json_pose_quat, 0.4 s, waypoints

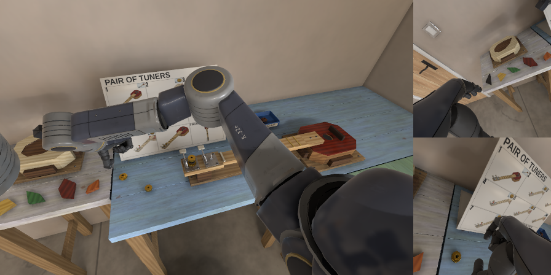R 594 -19 907, -1 -1 -100, 75 -66 0, 24, tips 17 20 107, 17 74 108, 6 44 74, -10 40 66, -21 39 60. L 424 390 1067, 0 0 -100, -100 0 0, 96, tips 15 12 123, 21 -106 124, 4 -106 125, -13 -107 122, -28 -104 102. Base. Camera 105 -42 1372, 62 -39 -68, -53 -85 0
{"right": {"position": [0.594, -0.019, 0.907], "rotation": [0.002, 0.912, 0.410, -0.004], "gripper": 0.024, "thumb": [0.017, 0.020, 0.107], "index": [0.017, 0.074, 0.108], "middle": [0.006, 0.044, 0.074], "ring": [-0.010, 0.040, 0.066], "little": [-0.021, 0.039, 0.060]}, "left": {"position": [0.424, 0.390, 1.067], "rotation": [0.000, 0.707, -0.707, -0.001], "gripper": 0.096, "thumb": [0.015, 0.012, 0.123], "index": [0.021, -0.106, 0.124], "middle": [0.004, -0.106, 0.125], "ring": [-0.013, -0.107, 0.122], "little": [-0.028, -0.104, 0.102]}, "base": [0.000, 0.000, 0.000]}

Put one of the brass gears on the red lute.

{"right": {"position": [0.598, -0.010, 0.826], "rotation": [-0.001, 0.866, 0.500, 0.000], "thumb": [0.016, 0.020, 0.107]}}
